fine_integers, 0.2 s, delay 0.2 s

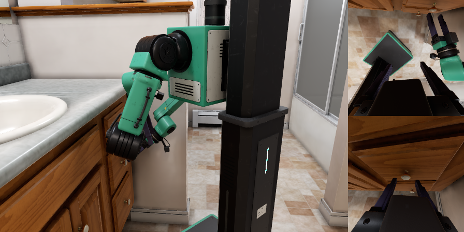R 470 87 91, 39 64 -66, 68 -68 -25, 52. L 283 94 260, -8 -24 -97, 80 -60 8, 80. Camera -511 600 638, 75 -59 -30, -62 -78 -2
47047,8744,9103,-23326,-8160,-8640,5200,28311,9390,25980,26440,13049,-2594,8000

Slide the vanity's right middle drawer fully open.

48706,11395,6773,-23415,-8199,-8606,5200,28298,9439,25956,26430,13039,-2589,8000
